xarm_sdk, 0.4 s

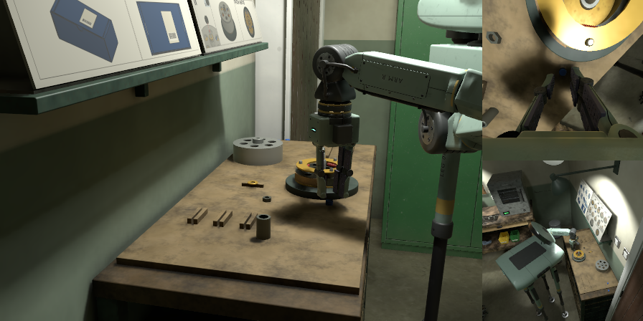R 531 39 911, 0 0 -100, -100 0 0, 28. Camera 997 931 1244, -29 -92 -27, -95 30 -1
arm.set_servo_cartesian([530.9, 39.0, 910.9, 180.0, 0.1, -90.3])
arm.set_gripper_position(201)

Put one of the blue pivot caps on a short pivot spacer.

arm.set_servo_cartesian([530.2, 39.1, 893.3, 180.0, 0.1, -90.3])
